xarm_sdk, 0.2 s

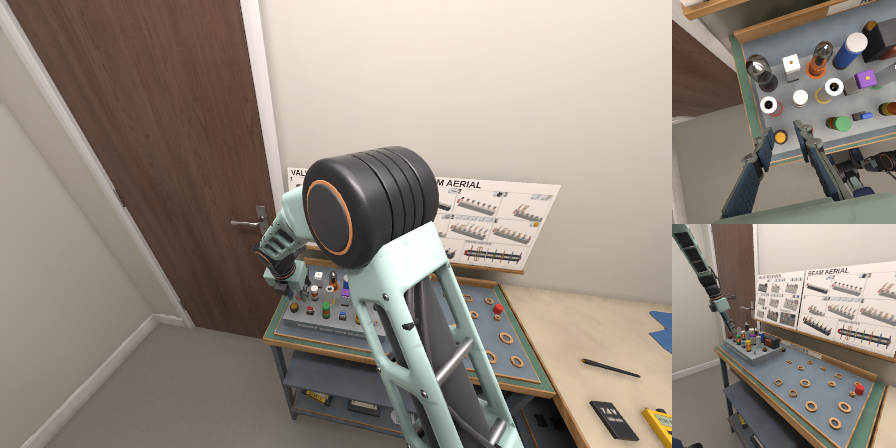R 454 360 129, 31 0 -95, 0 -100 0, 36. Base. Camera 7 152 714, 82 15 -55, 18 -98 0
arm.set_servo_cartesian([454.1, 359.7, 129.4, -179.9, -18.2, -0.2])
arm.set_gripper_position(223)
base.move(0.0, 0.0, 0.0)

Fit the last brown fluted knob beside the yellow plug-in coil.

arm.set_servo_cartesian([474.6, 325.8, 150.4, -180.1, -17.7, -0.2])
arm.set_gripper_position(272)
base.move(-0.1, -0.1, 0.0)
